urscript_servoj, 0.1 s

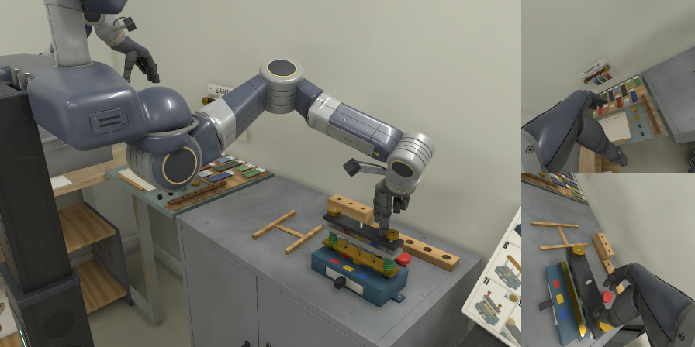R joints 1 103 111 79 -75 -91 -120, 504 -389 1060, -1 0 -100, 76 65 0, 45, tips 20 16 125, 24 76 126, 6 76 125, -10 40 66, -22 39 59. L joints 87 99 -31 117 99 -113 48, 321 331 1303, 0 -1 -100, -97 -26 0, 96, tips 15 12 123, 21 -106 124, 4 -106 125, -13 -107 122, -28 -104 102. Torso joints 667. Base. Camera -253 -840 1555, 60 69 -40, 75 -67 -2
servoj([0.0190, 1.8024, 1.9403, 1.3733, -1.3127, -1.5814, -2.0983]) # right
rq_move(136) # right
set_thumb([0.020, 0.016, 0.125]) # right
set_index([0.024, 0.076, 0.126]) # right
set_middle([0.006, 0.076, 0.125]) # right
set_ring([-0.010, 0.040, 0.066]) # right
set_little([-0.022, 0.039, 0.059]) # right
servoj([1.5236, 1.7252, -0.5370, 2.0481, 1.7227, -1.9704, 0.8416]) # left
rq_move(0) # left
set_thumb([0.015, 0.012, 0.123]) # left
set_index([0.021, -0.106, 0.124]) # left
set_middle([0.004, -0.106, 0.125]) # left
set_ring([-0.013, -0.107, 0.122]) # left
set_little([-0.028, -0.104, 0.102]) # left
set_torso([0.667])
set_base([0.000, 0.000, 0.0000])

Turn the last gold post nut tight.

servoj([0.0435, 1.7872, 1.9415, 1.3100, -1.3042, -1.5740, -2.0682]) # right
rq_move(151) # right
set_thumb([0.012, 0.022, 0.124]) # right
set_little([-0.021, 0.039, 0.059]) # right
servoj([1.5196, 1.7286, -0.5403, 2.0477, 1.7217, -1.9690, 0.8457]) # left
set_base([0.000, 0.000, 0.0004])
